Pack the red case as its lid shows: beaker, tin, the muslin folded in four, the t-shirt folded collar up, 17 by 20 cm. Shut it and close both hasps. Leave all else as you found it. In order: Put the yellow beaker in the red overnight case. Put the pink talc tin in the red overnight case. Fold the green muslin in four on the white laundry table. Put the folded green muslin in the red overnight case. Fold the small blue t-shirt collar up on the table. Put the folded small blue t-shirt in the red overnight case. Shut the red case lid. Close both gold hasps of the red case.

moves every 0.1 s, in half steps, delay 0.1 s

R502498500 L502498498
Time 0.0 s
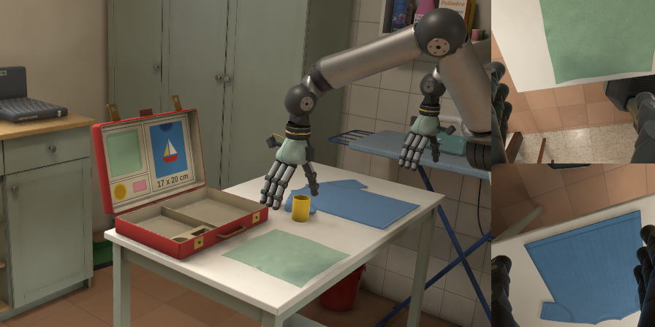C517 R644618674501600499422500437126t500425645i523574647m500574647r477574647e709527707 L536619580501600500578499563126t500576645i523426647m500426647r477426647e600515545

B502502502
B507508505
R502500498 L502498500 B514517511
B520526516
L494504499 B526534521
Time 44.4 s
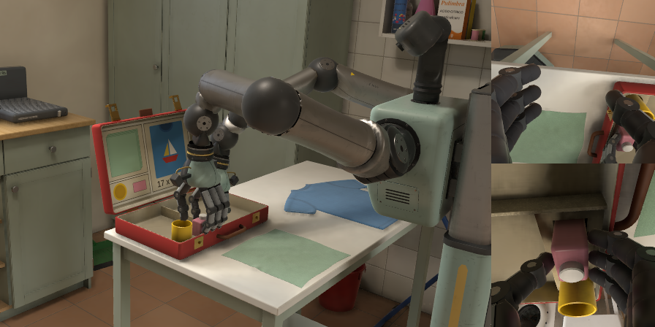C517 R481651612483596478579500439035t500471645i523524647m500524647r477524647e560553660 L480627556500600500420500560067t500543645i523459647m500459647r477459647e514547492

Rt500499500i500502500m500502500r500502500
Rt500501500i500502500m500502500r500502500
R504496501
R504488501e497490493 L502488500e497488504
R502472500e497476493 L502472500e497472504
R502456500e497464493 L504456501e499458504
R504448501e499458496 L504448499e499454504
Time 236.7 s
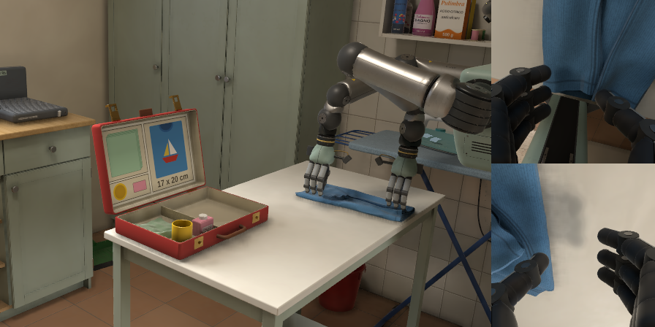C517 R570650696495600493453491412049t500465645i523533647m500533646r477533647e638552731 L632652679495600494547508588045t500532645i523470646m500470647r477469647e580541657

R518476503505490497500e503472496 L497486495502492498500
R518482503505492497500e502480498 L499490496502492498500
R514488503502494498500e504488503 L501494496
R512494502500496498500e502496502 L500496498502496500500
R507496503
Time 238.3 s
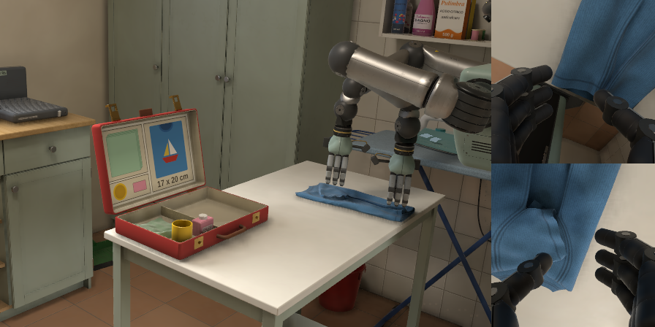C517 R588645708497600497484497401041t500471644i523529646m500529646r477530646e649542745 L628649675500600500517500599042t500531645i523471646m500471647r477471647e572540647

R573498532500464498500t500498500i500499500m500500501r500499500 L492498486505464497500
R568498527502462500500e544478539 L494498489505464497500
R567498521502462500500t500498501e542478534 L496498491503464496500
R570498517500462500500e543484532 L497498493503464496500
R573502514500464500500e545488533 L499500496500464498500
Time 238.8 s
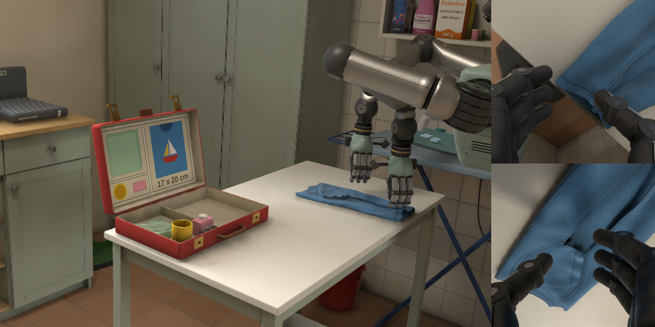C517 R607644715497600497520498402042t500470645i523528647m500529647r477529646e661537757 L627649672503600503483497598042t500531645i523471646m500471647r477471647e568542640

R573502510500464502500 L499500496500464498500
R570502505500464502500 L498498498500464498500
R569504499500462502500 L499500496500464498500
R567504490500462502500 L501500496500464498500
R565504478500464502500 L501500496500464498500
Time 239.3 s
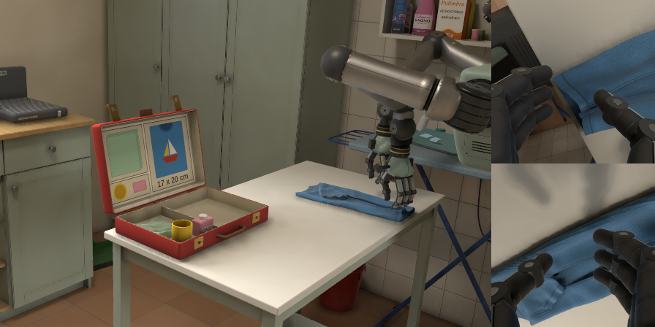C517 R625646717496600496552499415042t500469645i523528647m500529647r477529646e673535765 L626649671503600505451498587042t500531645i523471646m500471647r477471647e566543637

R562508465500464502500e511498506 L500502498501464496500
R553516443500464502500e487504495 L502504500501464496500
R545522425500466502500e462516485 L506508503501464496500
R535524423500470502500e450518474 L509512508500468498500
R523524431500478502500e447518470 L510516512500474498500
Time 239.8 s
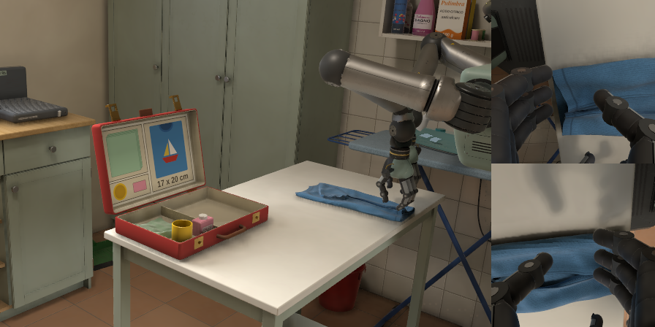C517 R639650702495600494577500436042t500470645i523528647m500529647r477529646e668537762 L627651672505600506425500566042t500531645i523471646m500471647r477471647e566546637

R516518448498486502500e458516472 L510514512502482498500
R511512463498490500500e471512480 L508508510502488498500
R508506479500494500500e485510493 L507504503500492500500
L504500501
hold
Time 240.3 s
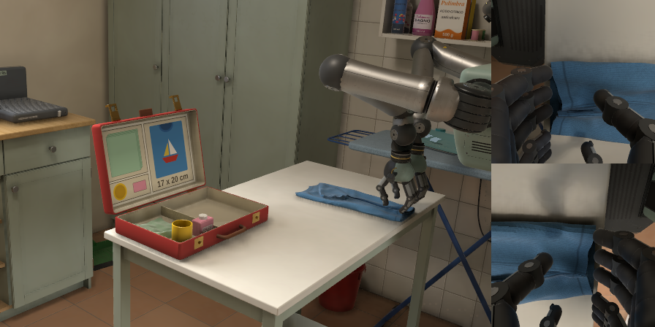C517 R641654693495600493582500443042t500470645i523528647m500529647r477529646e660540757 L628654675505600507418500557042t500531645i523471646m500471647r477471647e566549640

R500498500
hold
hold
R500502500 L500502500
R498504502500500498500 L498504502498500500500
R495508503 L497506506496500497500
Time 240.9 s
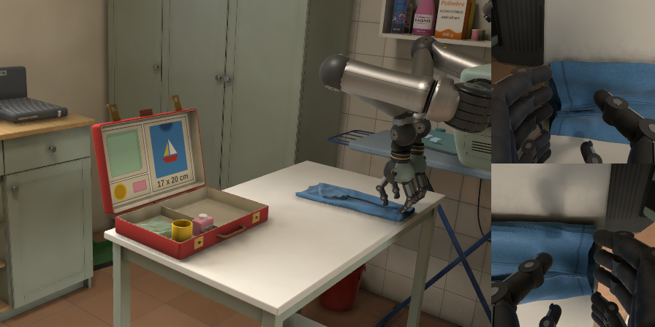C517 R641654693495600493582500443042t500470645i523528647m500529647r477529646e661540757 L628654675505600507418500557042t500531645i523471646m500471647r477471647e566549640

R495510503499500496500 L495510507496500497500
R495516503499500496500 L495516505496502497500
R495520503 L495518505496500497500e502508502
R498520502500500498500 L497520504496500497500e500510502
R498520502 L500522502
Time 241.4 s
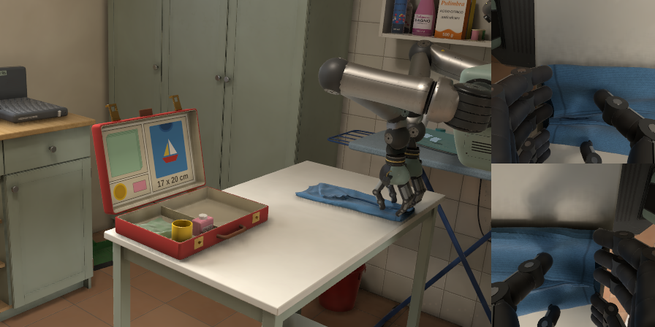C517 R639659694499600493582497443042t500470645i523528647m500529647r477529646e659544757 L627659677508600503418505558042t500531645i523471646m500471647r477471647e566552640

R500518500 L502520500
R500514500 L502516500500500500500
R500510500 L502510498
R500508498i500501500 L502508498
Rm500499499
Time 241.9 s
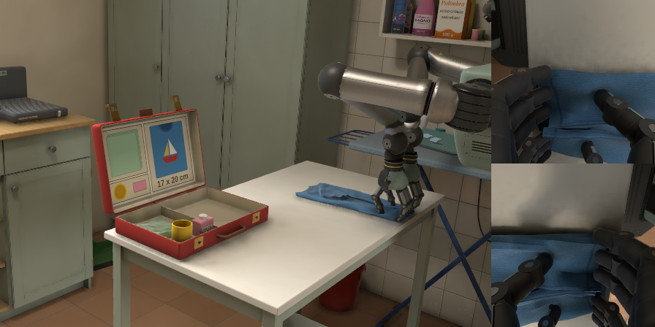C517 R639662695499600493582497443042t500470645i523528647m500530647r477529646e658547757 L627662677508600503418505558042t500530645i523471646m500471647r477471647e566555641

R502504498t500499500
hold
Lm500501499
Rt500501500i500499500m500499500r500499500 Lt500499501i500502500m500503500r500502500
Rt500505500i500495500m500496500r500495500 Lt500496501i500505500m500505500r500505500
L502504498r500505500
Ri500495500r500495500 Lt500495500i500505500m500505500r500505500
Rt500504500i500495500m500496500r500495500 Lt500495500i500505500m500505500r500506500
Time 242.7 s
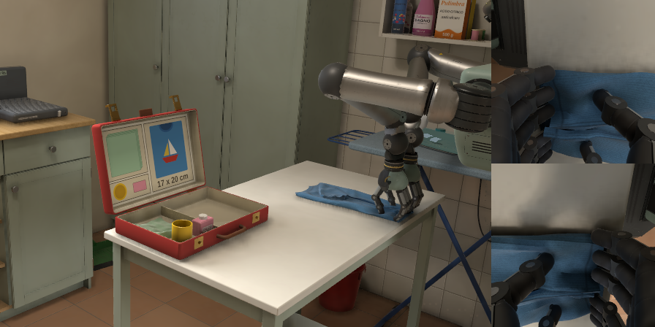C517 R639662695498600493582497443036t500473645i523525646m500526646r477525646e658547757 L626662677508600503418504558036t500528645i523475646m500474647r477475647e566555641

Rt500504500i500495500r500495500 Lt500495500i500505500m500505500r500506500
Rt500504500i500495500m500496500r500495500 Lt500495500i500505500m500505500r500506500
Rt500504500i500495500r500495500 Lt500495500i500505500m500505500r500506500
Rt500504500i500495500m500496500r500495500 Lt500496500i500505500m500505500r500506500
Rt500504501i500495500m500497501r500495500 Lt500496500i500505500m500505500r500506500
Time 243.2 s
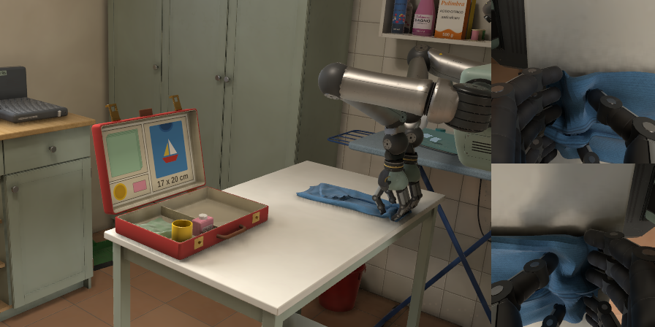C517 R639662695498600493582497443027t500477644i523519647m500522646r477518646e658547757 L627662677508600503418505558024t500523645i523482646m500481647r477483647e566555641

Rt500504501i500495500m500497501r500495500 Lt500496500i500505500m500505500r500506499
Rt500504501i500495500m500496501r500495500 Lt500496500i500505500m500505500r500506499
Rt500505500i500495500m500495500r500495500 Lt500496501i500505500m500505500r500506500
Rt500505500i500495500m500495500r500495500 Li500505500m500505500
Rt500505500i500495500m500495500r500495500 Lt500496500i500505500m500505500r500505500
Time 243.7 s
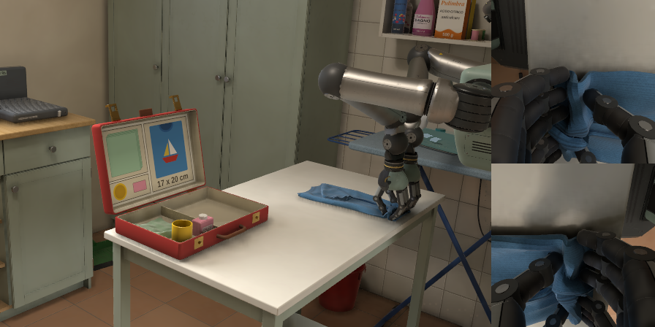C517 R639662695498600493582497443017t500482645i523512647m500517647r477512647e658547757 L627662677508600503418505558014t500519645i523488647m500487647r477491647e566555641

Rt500505500i500495500m500495500r500495500 Lt500495500i500505500m500505500r500506500
Rt500505500i500495500m500495500r500495500 Lt500495500i500505500m500506500r500506500
Rt500505500i500495500m500495500r500494500 Lt500495500i500505500m500506500r500506500
Rt500505500i500494500m500495500r500494500 Lt500501500i500506500m500506500
Rt500500499i500494500m500494500r500494500 Lt500501500i500506500m500507499
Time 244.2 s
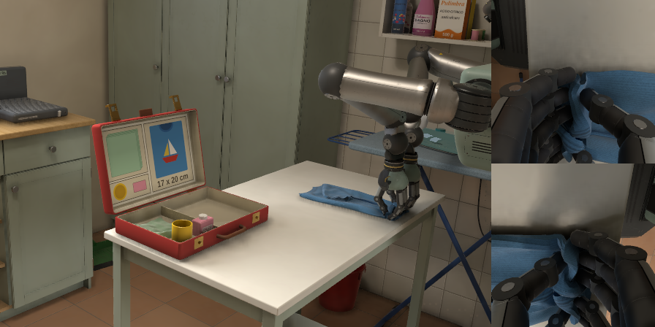C517 R639662695498600493582497443008t500486645i523506647m500512647r477506647e658547757 L627662677508600503418505558006t500515645i523495647m500492648r477497647e566555641

Rt500500499m500493499 Lt500495498i500502499m500504498r500503498
Rt500502499i500498499m500498499r500497499 Lt500490496i500503497m500505497r500505497
Rt500508498i500496498m500496498r500496498 Lt500485494i500504496m500507496r500507496
Rt500513496i500495497m500494498r500494497 Lr500507497
Rt500516494i500493496m500492497r500492496 L500504498t500487495i500503499
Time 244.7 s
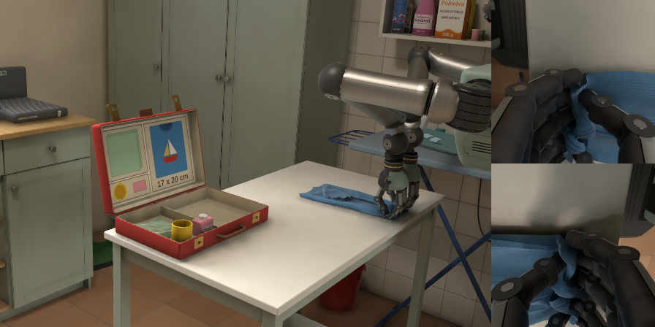C517 R639662694499600493582497443006t500486645i523502647m500510647r477502647e658547757 L627662677508600503419505558003t500513644i523500644m500493647r477500646e566555641

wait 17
R502502498 L500502498
hold
R502500498 L501500496
hold
R502500498 L502500498
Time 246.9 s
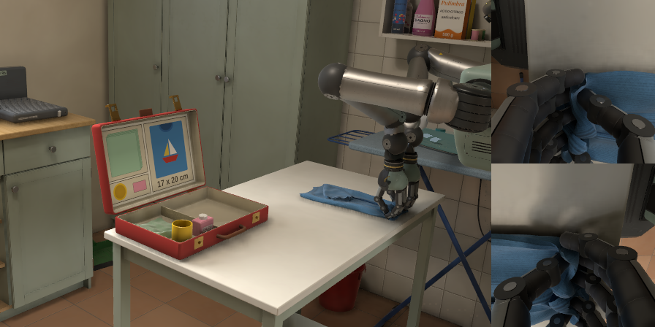C517 R639662695499600493582497443005t500488645i523497644m500511647r477502647e658546757 L627662677508600503419505558003t500513644i523501644m500492647r477501646e566555641

L502500498
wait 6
R502492500 L500492498502500500500
R500484500498500500500 L500484500504500503500
R498474502500500502500 L498476502504500503500
R495468505499500504500 L495468503504500503500
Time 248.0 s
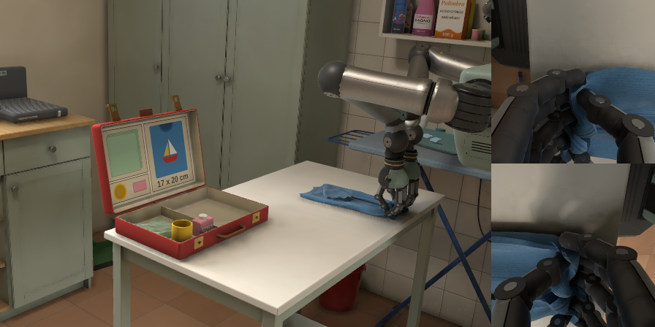C517 R638659695498600492582497443005t500489645i523497644m500512648r477502647e660544758 L626659677507600504419503558003t500512644i523502644m500492647r477501646e566552640

R490460508499500504500e519466506 L490460508
R486454510 L486456512502500500500
R479456514 L479456514
R474460520 L474458518500500498500
R469464523498500498500 L471464523498498498500
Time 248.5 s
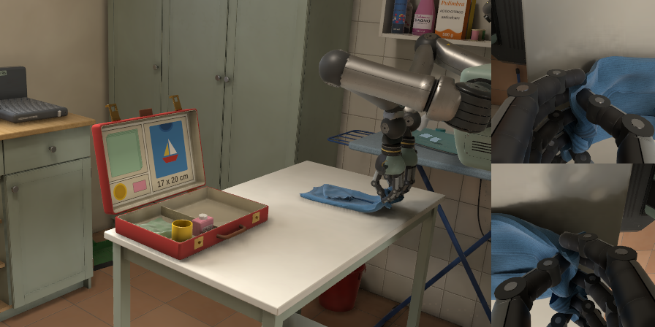C517 R633648698497600492582498443005t500489645i523496644m500512648r477502647e665535760 L621648681507600506419502558003t500512644i523502644m500492647r477501646e565544634

R469468525 L469468525496500497500
R467472526498500498500 L465472526497500495500e501478484
R464478528497500495500 L464476528e499484486
R460480529 L462480528498500498500e500492492
R462484530498500498500 L460484527498500498500e501494496
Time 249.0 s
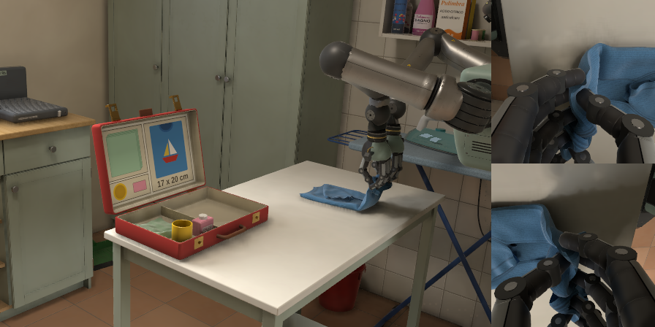C517 R623641706500599489582494443005t500489645i523496644m500512648r477502647e669532760 L611641688510599504419506558003t500512644i523502644m500492647r477501646e564539630

R462486530 L458486529498500498500
R462488530498500498500 L460488529498500498500
R460490531498500498500 L462492530496500497500
R460494531498500498500e486498487 L460494529496500497500
R460498531498500498500 L460498529498500498500
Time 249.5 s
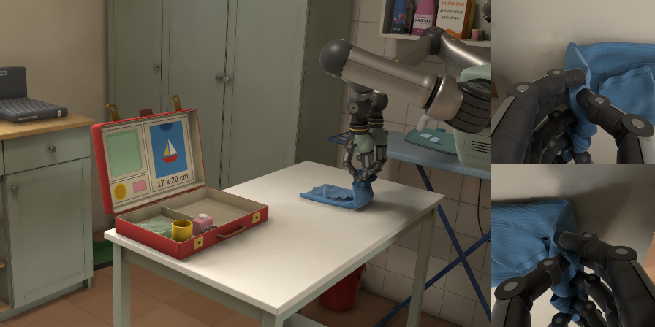C517 R612638714503599487582490443005t500489645i523496644m500512648r477502647e667531759 L600638697513599501419510558003t500512644i523502644m500492647r477501646e565539631

R460502531498500498500 L460500529498500498500
R462506531499500496500 L460506529497500495500
R464510532499500496500 L462510530
R462512530496500497500 L462514528498500498500
R462516530496498497500 L462516528496500497500
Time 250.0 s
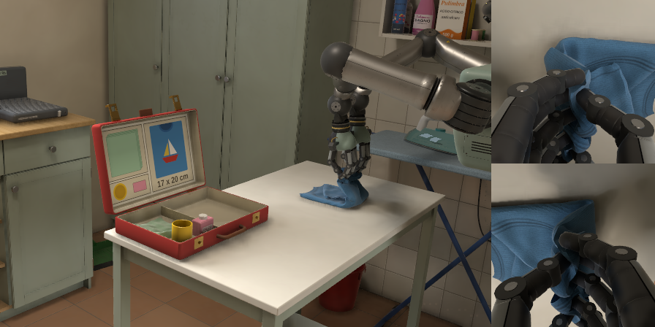C517 R601641722507599484581485444005t500489645i523496644m500512648r477502647e661534755 L589641705517599499420515558003t500512644i523502644m500492647r477501646e566541636

R464520530499498496500 L463518526497500495500e514512535
R464520528499500496500 L465520526497500495500
R467524526497500495500 L465524526499500496500
R471530525496500497500 L469530523499500496500
R476528520498500498500 L474530518496500497500
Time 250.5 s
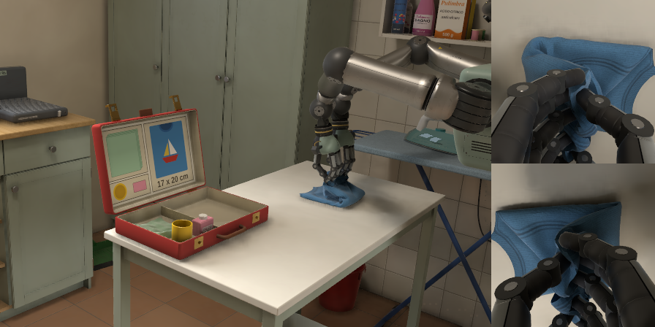C517 R591648729511598481581480445005t500489645i523496644m500512648r477502647e652541749 L579647712522597496421520557003t500512644i523502644m500491647r477501646e570546645

R481524515498500498500 L481524515
R488518512 L488518510498500500500
R493512507e486528489 L493512505
Re491524494 L498506502
R502500500500500500500
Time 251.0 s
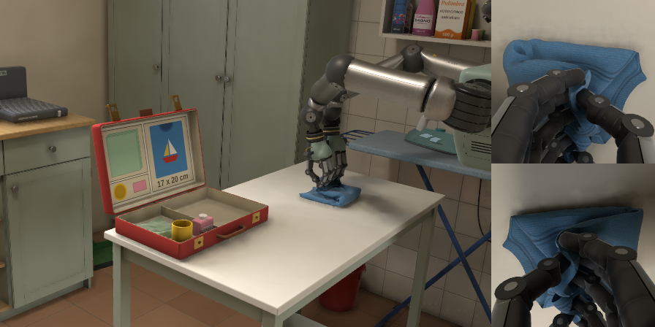C517 R587652732513597480581478445005t500489645i523496644m500512648r477502647e648547746 L575652715523597494421523557003t500512644i523502644m500491647r477501646e572550651

R502498500
hold
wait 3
R504498501
hold
hold
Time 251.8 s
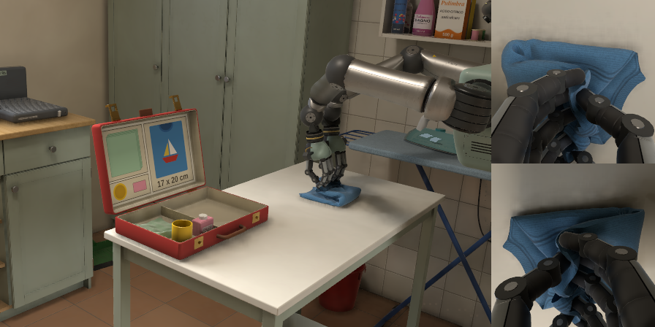C517 R587652732513597480581478445005t500489645i523496644m500512648r477502647e648547746 L575652715523597494421522557003t500512644i523502644m500491647r477501646e572550651

hold
R507498497 L503500494
R509498494 L507500493
R512500490502502502500 L512500490502500502500
R516502489504502503500 L512500488504498503500
R518502489504500503500 L514502488504498503500
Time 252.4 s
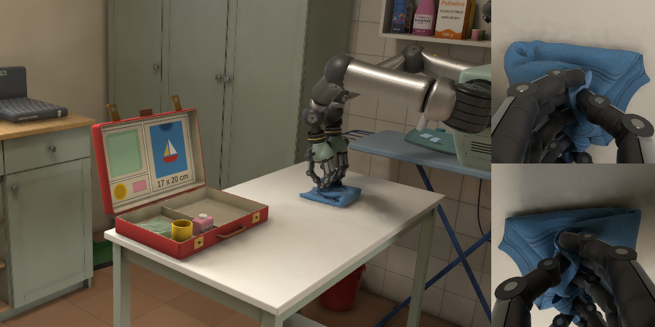C517 R589653731512598481580480444005t500489645i523496644m500512648r477502647e650546748 L577653713522597495420521557003t500512644i523502644m500491647r477501646e571549648

R516502489503500505500 L512504490503500505500
R514502490i500499500 L509504494
R511502494502500502500 L507500495502500502500
L505500497
hold
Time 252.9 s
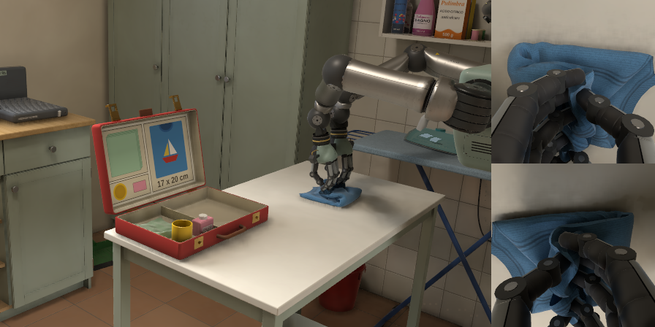C517 R592654729509598483581483444005t500489645i523496644m500512648r477502647e653546751 L579654712519598497420518557003t500512644i523502644m500491647r477501646e569549646

hold
hold
hold
R500498500503500505500t500509496i500502501m500492497r500496498 L500496500503500505500t500492496i500497500m500507497r500501498
R495496503505500507500t500497499i500515503m500503499r500509500 L495494503507500507500t500503499i500485502m500495499r500488501
R493494505506500509500t500484500i500529503m500514499r500521500 L493494503507498507500t500516501i500473503m500485499r500475501
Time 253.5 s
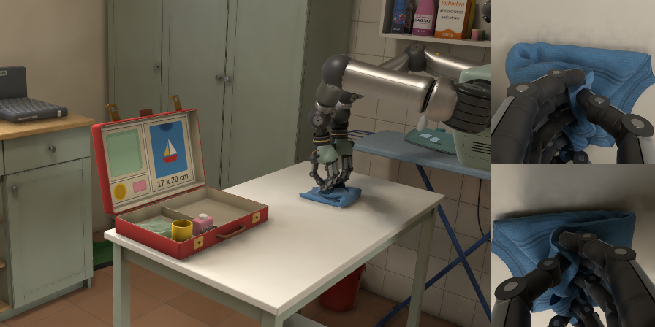C517 R591654729507599485582486444006t500489645i523498645m500513648r477503647e653545752 L578653713517599499420514558003t500512644i523499644m500491647r477499646e569549644

R493494505508500510500t500479500i500532502m500515499r500525500 L495496503506498509500t500520501i500477502m500485499r500471501
R495494505508502510500t500479500i500525500m500517499r500521499 L495496505508500510500t500519501i500482501m500481500r500477500
R495496503506502509500t500488501i500513500m500510500r500514500 L495494503509500508500t500511501i500488500
R495496503505500507500t500495500m500505500 L495494503505500507500t500505500m500492500r500495500
R496496501503500505500 L498496502503500507500m500497500
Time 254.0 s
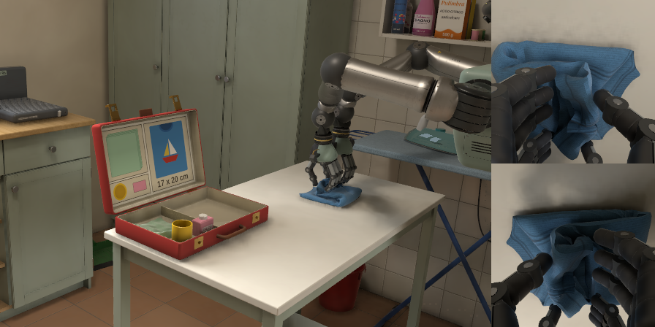C517 R589653731499600491582496443045t500468645i523530647m500530647r477529647e655544753 L576653714509599505419504558044t500531645i523472647m500470646r477470646e567548642

R498496502504500503500r500501500
L500498500502500502500
hold
R502500500500500502500
hold
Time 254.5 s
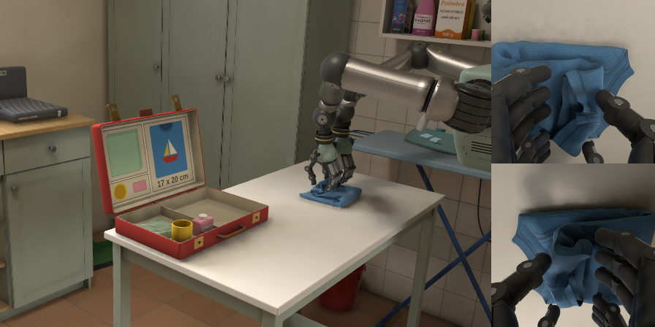C517 R588652731497600493582498443044t500468645i523530647m500530647r477530647e655543753 L576652714507600506418502558045t500532645i523470647m500469646r477470647e567547642

R502498498
hold
R502498498
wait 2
R502500498502500502500 L502500498502500502500
R502502498 L502502498501500504500
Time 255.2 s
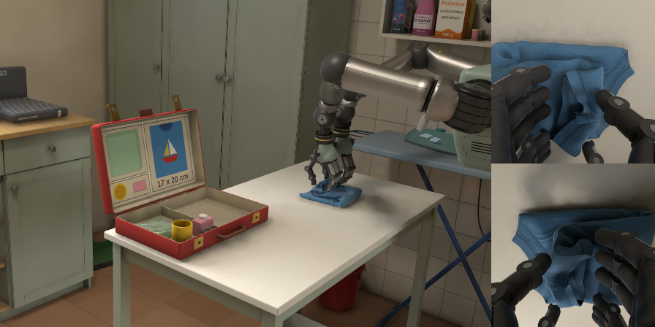C517 R588653731496600493582499443044t500468645i523530647m500530647r477530647e656543754 L576653714506600507418501558045t500532645i523470647m500469646r477470647e567547641

R502502498503500505500 L502504498501498506500
R502504500507500507500 L502506498502498509500
R502506500509502508500 L502506500506500509500
R500508500509502508500 L500506502506500511500
R490506508507500507500 L488506508506500509500
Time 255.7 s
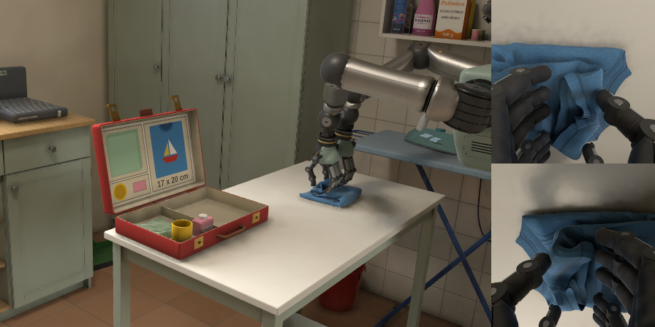C517 R588654732490600499581507442044t500468645i523530647m500530647r477530647e657544755 L575655715498599510418493557045t500532645i523470647m500469646r477470647e567548641

R479502516505500507500 L479502516505500507500
R472500521505500505500 L472500521503500505500e508498514
R472500521 L471500523504500503500
R472500521501500504500 L472500521504500503500
R472502521503500505500 L472500519
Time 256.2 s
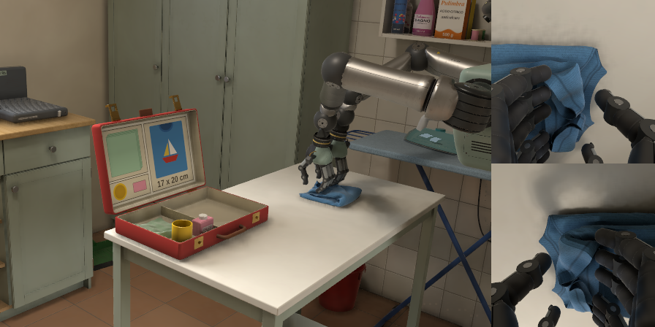C517 R580655737486599502581512443044t500468645i523530647m500530647r477530647e654545753 L568656720494599513419488557045t500532645i523470647m500469646r477470647e568548644

R471502523 L472500521501500504500
R471500523504500503500 L471502523503500505500
R471500523503500505500 L472502521
R472502521 L470502521502500502500
R471500523502500502500 L472500521503500505500
